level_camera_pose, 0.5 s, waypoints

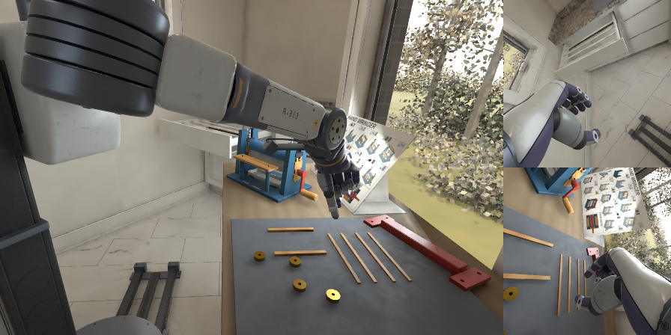R 197 273 508, 27 96 -13, 42 0 91, 21, tips 14 22 125, 15 72 126, 6 44 74, -10 40 66, -22 39 59. L -571 38 1178, 0 100 0, -28 0 -96, 42, tips 15 -18 125, 21 -75 125, 4 -76 125, -12 -76 122, -27 -78 109. Base. Camera 1258, 2 35 94, 100 -4 0
R549568377527596487542500591021t500500500i500500500m500500500r500500500l500500500 L357510544500600500472500404042t500500500i500500500m500500500r500500500l500500500 B500500500

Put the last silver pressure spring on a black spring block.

R560577347523595481564500577021 Lt500501500i500501501
